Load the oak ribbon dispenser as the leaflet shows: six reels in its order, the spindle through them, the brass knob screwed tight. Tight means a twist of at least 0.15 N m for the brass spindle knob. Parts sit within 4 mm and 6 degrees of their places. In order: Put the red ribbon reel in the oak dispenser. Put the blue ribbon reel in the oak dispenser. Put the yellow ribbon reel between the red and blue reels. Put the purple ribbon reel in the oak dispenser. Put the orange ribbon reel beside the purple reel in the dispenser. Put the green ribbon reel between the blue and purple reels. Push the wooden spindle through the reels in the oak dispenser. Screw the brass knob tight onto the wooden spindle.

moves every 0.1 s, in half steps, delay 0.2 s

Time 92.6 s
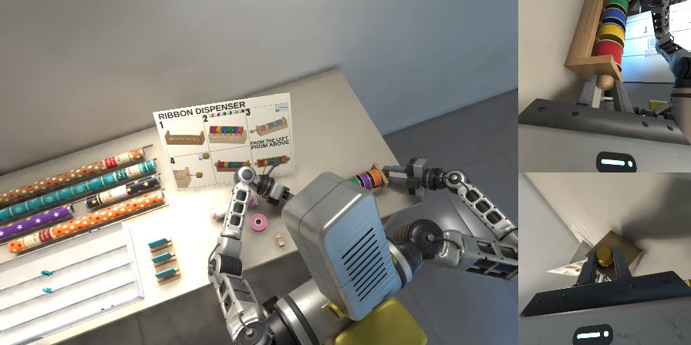C563 R595769385423550539522579443029e661724297 L530769357590534472518413453028e469757302

R502500501481500493500 L500502500522500509500
R501502498461500485500e516438560 L499504502545500517500
R501502498442500478500 L499504502567500526500
R501502498431500474500e504434608 L499504504582500531500e477508481
R499502497425500472500 L499504504587500531500e456510458
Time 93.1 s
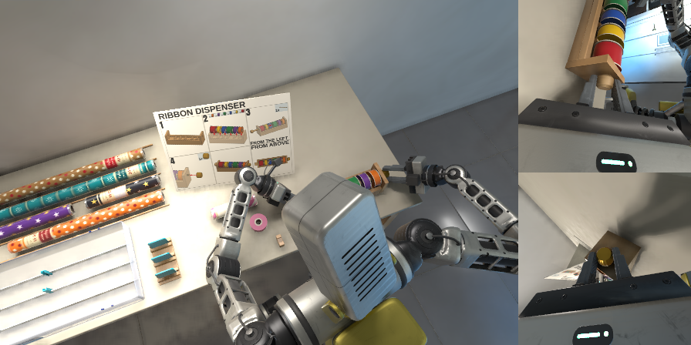C563 R596769385427563527528563428029e664711309 L530769358586548481526429434028e464758298

R499502497423500471500 L498504506589500532500
R499502497423500471500 L499504504589502532500
R499502497424500469500 L498502506588502533500
R500502496424500469500 L498502506588502533500
R500502496423500471500 L498502506588502533500
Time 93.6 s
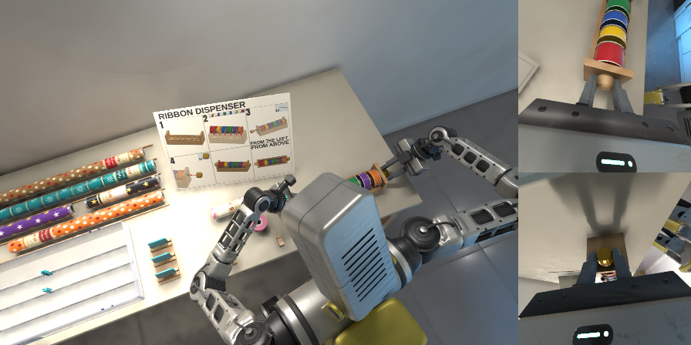C563 R596769384449581473536492407029e657707341 L530769359565568535537512408028e454762285

R500500496423500471500 L498500506588502533500
R499500497427500472500 L498498506584502532500
R499500497442500478500 L499498504567502526500e512526436
R498500499463500484515e460516538 L501498503544500519515
R500500500482500491512 L501500503522500510513
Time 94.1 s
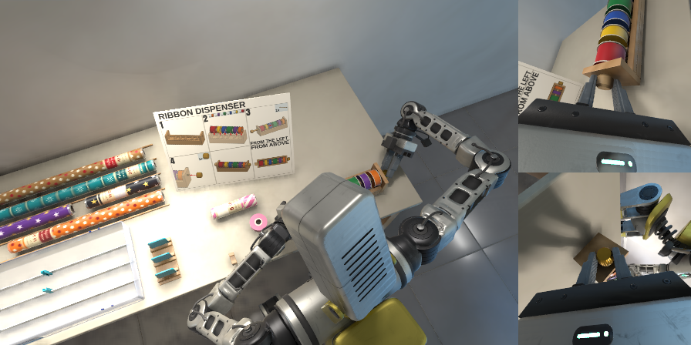C563 R596769383469554422525425438029e640717365 L529769359548537580521584449028e456772264

hold
hold
R500500500504500501500 L500502500496500499500
R500502500522500509500 L497502501474500490500
R501502503547500518500 L499502502446500479500
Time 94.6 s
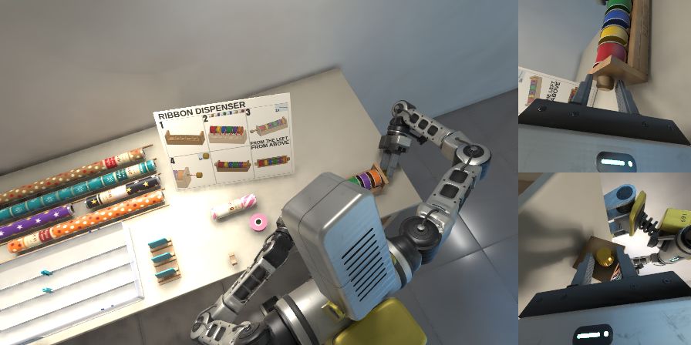C563 R596769383472546416520417448041e638717367 L529769360546528585515591462041e457773262

R501502503567500526500 L501504498423500471500e478460579
R499502504580500532500 L501506496407500464500
R499500504587500535500 L502502494396500463500
R500500504592500535500e565470369 L505500491393502461500
R500498504592500535500 L505498491393502459500
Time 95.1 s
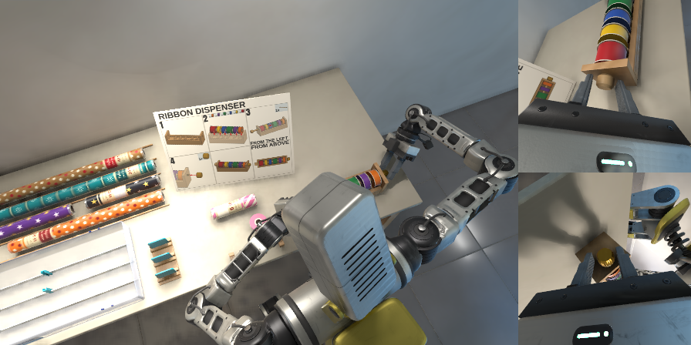C563 R595770383458576451535463414041e655708346 L529770360557561555534544417041e454764282

R499498504591500537500 L503496493392500459500
R499498504591500537500e522522358 L503496493392500459500
R500498504589500536500 L502496494395500460500
R499498502573502528500e491580388 L501496496418500469500
R499500502549502518479 L501498498444500479479
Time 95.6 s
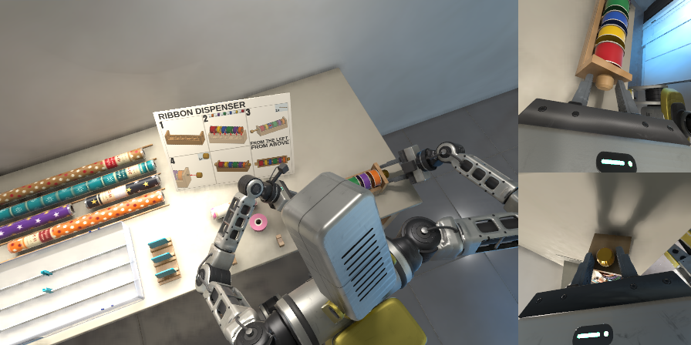C563 R595769384430569519532553422041e664712309 L530769358583554488529439426041e464758299

R500500500526500510500 L500500500470500489500
hold
hold
R500500500498498499500 L500500500504500501500
R500500500483498494500 L500502500521500508500
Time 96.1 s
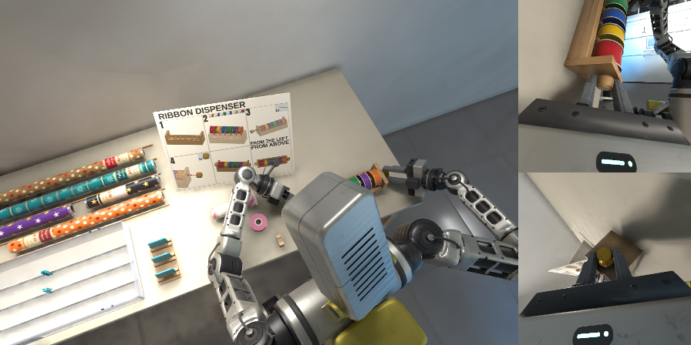C563 R595769385423550539522579443029e662722298 L530769357590534471518413454028e468757302

R501500498463500486500 L499502502543500516490
R499502497444500479500e514422587 L497504501564500524500
R499502497431500474500 L497504503580500531500
R499502497425500472500e493456613 L498504506589500532500
R501502496423500471500 L499502504589500532500
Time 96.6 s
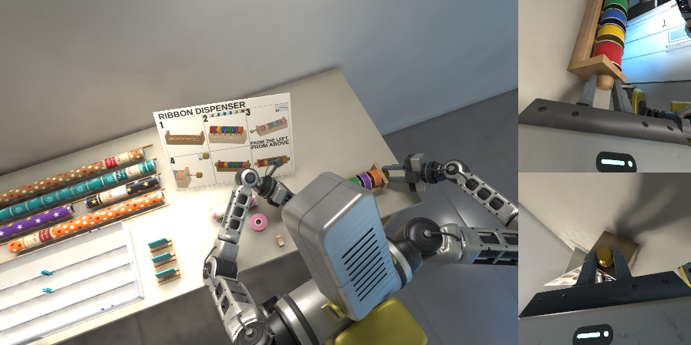C563 R595769384430569519531553421029e664707316 L530769358583555489530441425028e461758296

R501502496424500469500 L499502504588502533500
R501500498424500469500 L498500506586502533500e469518452
R499500497423500471500 L498500506586502533500
R500500496423500471500 L498500506588502533500
R500498496425500472500 L498498506588502533500
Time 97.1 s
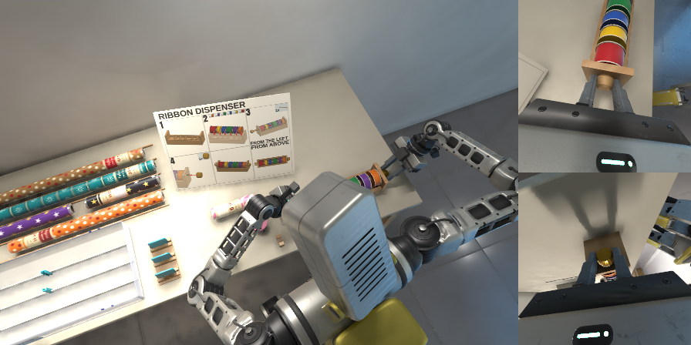C563 R595770384453580462536478409029e654708347 L530769359561565545536527411028e453763282

R501498496425500472500 L498498506588502533500
R501498498440500477500 L499496504571502527500
R498498499461500485514 L499498502547502518514
R498500499479500492512 L500498500524502509513
L500500500507500505500
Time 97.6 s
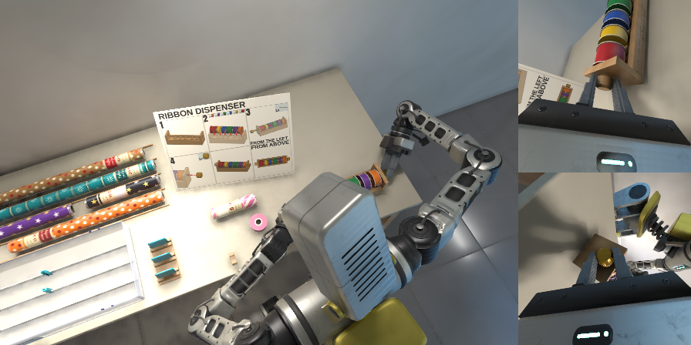C563 R596769383471550419523421443030e639718366 L529769360546532583518588456028e457773263

hold
R503500499501500498500
hold
hold
hold
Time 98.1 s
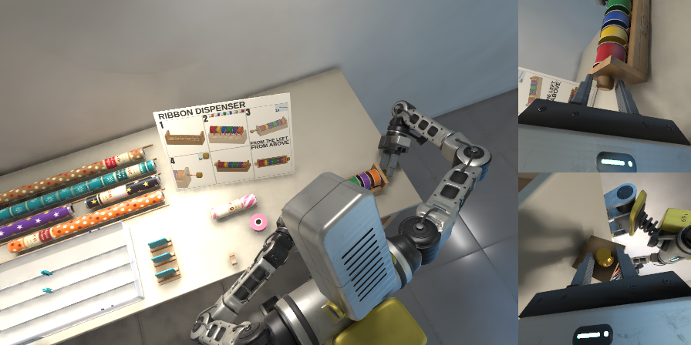C563 R595769383472546416520417448041e638718367 L529768360545528585515591462041e457773262

hold
hold
hold
hold
hold
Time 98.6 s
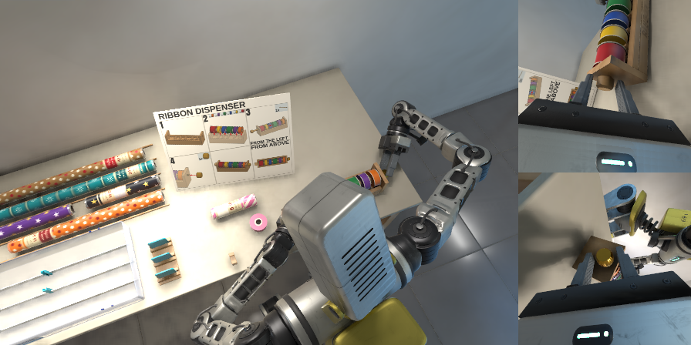C563 R596769383472546416520417448041e638718367 L529768360545528585515591462041e457773262

hold
hold
hold
R501500503524502509500 L499502502473500487500e481480533
R501502503552502520500 L499504502441502475500
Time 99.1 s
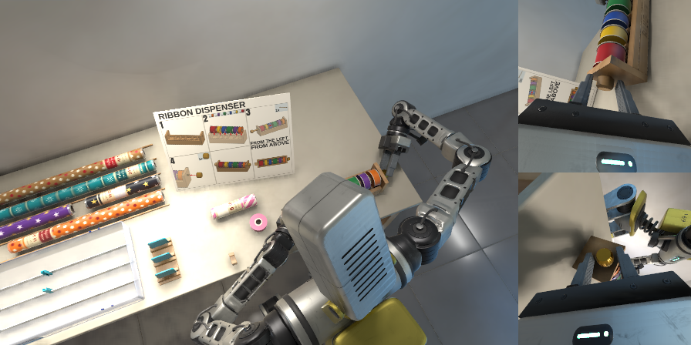C563 R596769383472546416520417448041e638718367 L529768360545528585515591462041e457773262

R501502503570500529500 L501504498420502469500
R501502503582500531500 L501506496404500466500
R500500504588500533500e572458384 L502502494396500463500
R499498504590500534500 L504498491393502459500
R496500505592500535500 L504498491393502459500
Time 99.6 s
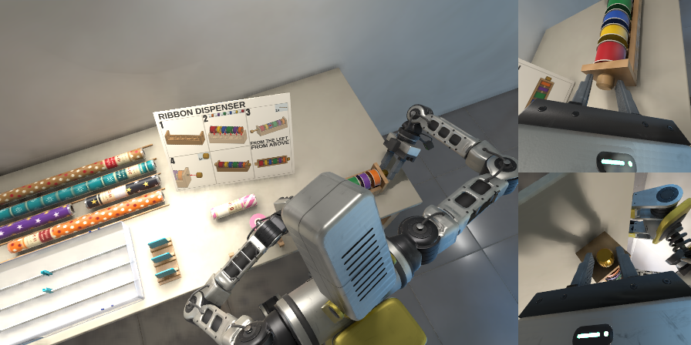C563 R596770383457577453534466412041e656707345 L529770360558562553534542416041e453762283

R499498504592500535500e534490359 L505496493393502459500
R500496504591500537500 L505496493393500459500
R501498503590500534500e504566365 L504496495397500461500e526490527
R501500503571500527500 L501498496418500469500e537496538
R499498502547500518479 L500496500445502481479
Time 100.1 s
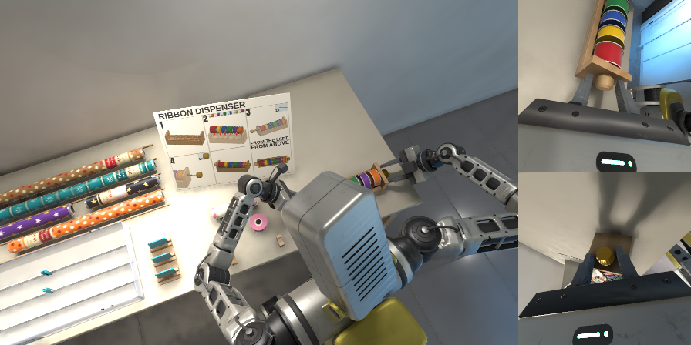C563 R595769384430568521531555422041e664710308 L530769358584553488529438427041e462756299

R500500500522500509500 L502500501474500490500
L500502500493498497500
R498500499
R500500500498500499500 L500500500504500501500
R500500500481500493500 L499502502522500509500
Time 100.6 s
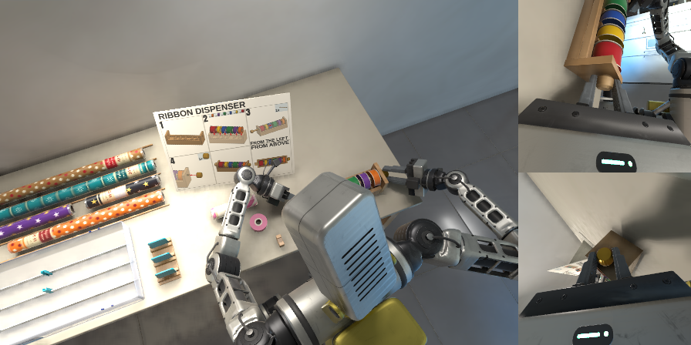C563 R595769385423550539522579443029e662720298 L530769357590534472518413453028e467756302

R501500498461500485500e513434561 L499502502545500517500
R499502497442500478500 L497504501565500525500
R499502497430500476500e501436605 L497504503580500531500
R499502497425500473500 L498504506588500533500
R499502497423500471500e482490615 L498504506588502533500
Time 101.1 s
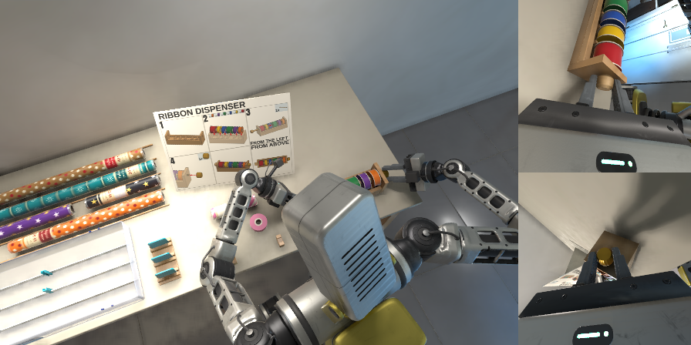C563 R595769384431570518531552420029e664705316 L530769358583555491530442424028e459757296

R500502496423500471500 L497502503589502532500
R499502497423500471500 L498502506589502532500
R500502496423500471500 L498502506588502533500
R500502496423500471500 L498500506588502533500
R500500496423500471500 L498500506588502533500
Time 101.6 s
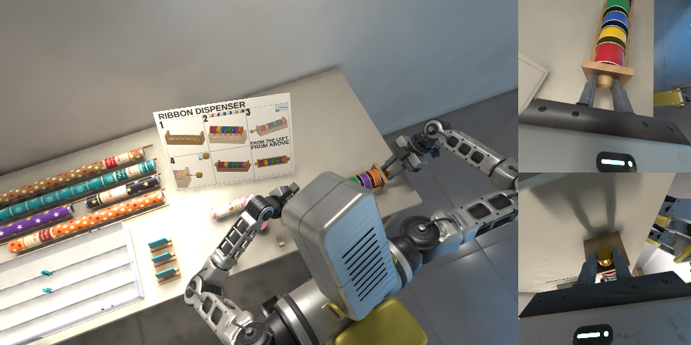C563 R596769384453579461535477409029e654707347 L530769359561564546536530411028e452762281

R499500497425500472500 L498498506586500533500e511542425
R497500497442500478500 L499498504567500526500
R497500497463500486514 L499498502542500518515
R497500497482500491513 L499500502522500510513
hold
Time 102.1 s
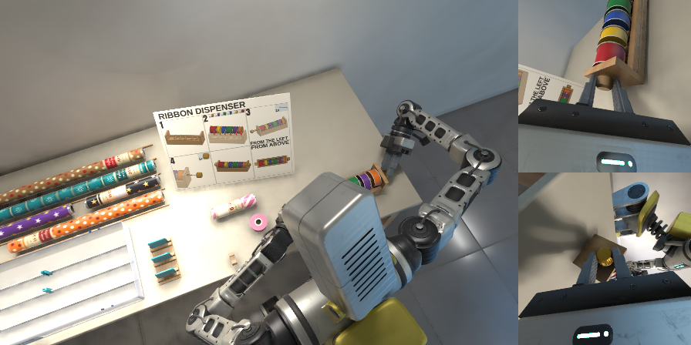C563 R596769383470550418522421444031e639718366 L529769360547531583518588457028e456772263

hold
R501500503504502501500 L500500500496500499500
R501500503522500509500 L497502501474500490500
R501502503547500518500 L500502500446500479500
R499502502565500525500 L501504498423500471500e476458579
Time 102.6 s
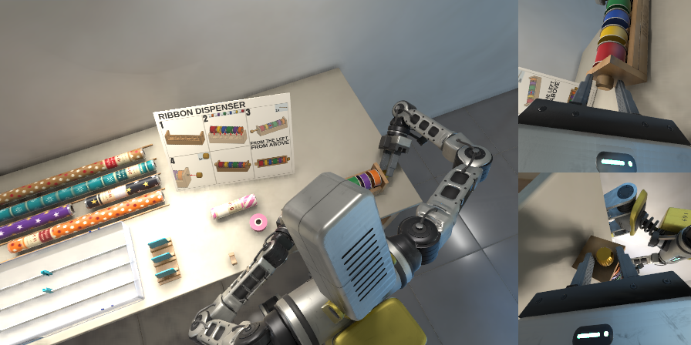C563 R595769383471548418521419445042e640717365 L529769360546530584516590459041e455771265

R499500502579500530500 L501504496410500468500e497466580
R499500504586500533500 L502502494400502464500
R500500504590500534500e560456377 L505502491395502460500
R500500504590500534500 L503500493393500459500
R499498504591500537500e535486363 L503496493392500459500
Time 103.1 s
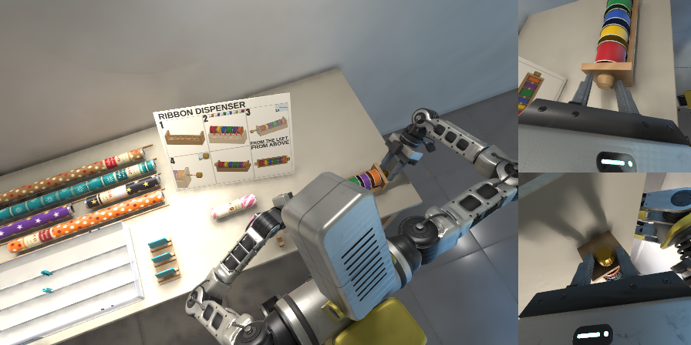C563 R595770383453581464536480409042e658705340 L529770359562566543535525410041e455762286

R499498504591500537500 L505496493392502459500
R500498504592500535500e511558363 L504496495395502460500
R501498503575500528500 L501496496414500467500e535486537
R499498502550500519479 L501498498442500478479
R497500501528500511500 L500500500470500489500
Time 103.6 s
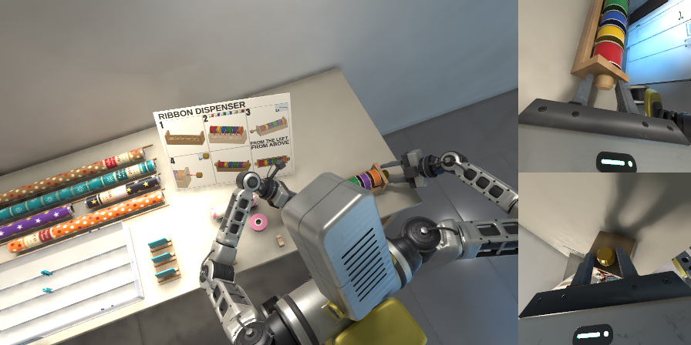C563 R595769384427562529527566430042e663713304 L530769358587546480524427437041e465757301

L500502500488498498500
hold
R501500498
R501500498485500494500 L499502502517500506500
R501500498464500486500 L499502502541500516490
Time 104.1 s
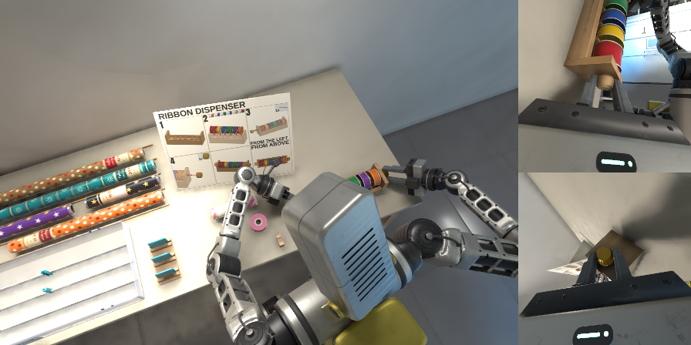C563 R595769385423550539522579443029e662719299 L530769357590534472518413453028e467757302

R501502498446500479500e507422582 L499504502564500524500
R501502498433500474500 L499504504579500530500
R501502498425500472500e490458612 L499504504586500533500
R501502498423500471500 L498502506589500532500
R501502498423500471500 L499502504589502532500
